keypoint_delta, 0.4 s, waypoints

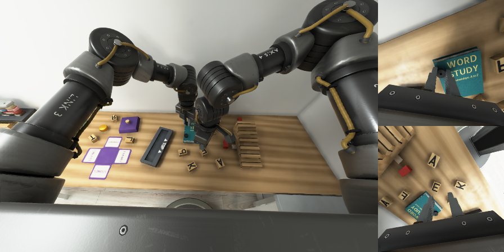R 64 459 257, 0 100 0, -49 0 -87, 34. L -10 551 440, 0 100 0, 83 0 -56, 20. Base. Camera 1390, 0 80 60, 100 0 0

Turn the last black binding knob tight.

R499500500503500505500500496 L500502500468500492530500507 B500500501
